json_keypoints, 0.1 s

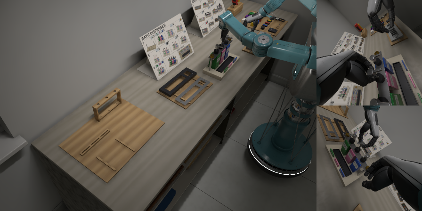R 478 -170 223, 0 0 -100, 98 20 0, 15, tips 15 32 125, 24 62 126, 6 62 126. L 612 -37 208, 0 0 -100, -21 98 0, 12, tips 16 -34 123, 23 -62 125, 5 -61 125. Base. Camera 377 1516 1139, 28 -64 -72, -91 -41 1
{"right": {"points": [478.5, -169.7, 342.7, 461.4, -173.0, 222.7, 495.2, -166.0, 222.7], "thumb": [14.8, 32.1, 124.8], "index": [23.8, 61.7, 125.8], "middle": [6.5, 61.5, 125.6]}, "left": {"points": [611.3, -37.5, 328.4, 608.2, -21.6, 208.4, 615.0, -53.0, 208.4], "thumb": [15.7, -34.3, 123.5], "index": [23.2, -62.2, 124.9], "middle": [5.5, -60.6, 124.7]}, "base": [0.0, 0.0, 0.000]}

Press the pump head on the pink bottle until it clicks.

{"right": {"points": [478.5, -169.7, 342.8, 461.1, -173.1, 222.8, 495.5, -166.0, 222.8], "thumb": [14.9, 31.4, 124.8], "index": [23.8, 61.8, 125.8], "middle": [6.5, 61.6, 125.6]}, "left": {"points": [611.3, -37.5, 328.5, 609.5, -27.5, 208.5, 613.8, -47.1, 208.5], "thumb": [18.0, -58.2, 113.7], "index": [21.3, -50.3, 120.6], "middle": [5.3, -48.5, 118.8]}}
